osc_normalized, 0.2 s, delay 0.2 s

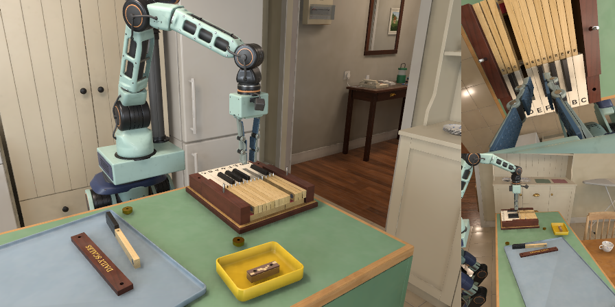R 463 196 131, 0 0 -100, -1 -100 0, 22. Base. Camera 1254 -379 472, -79 52 -32, 55 84 0

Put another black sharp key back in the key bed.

[0.001, -0.378, 0.002, 0.000, 0.000, 0.000, 0.66, 0.000, 0.000, 0.000]
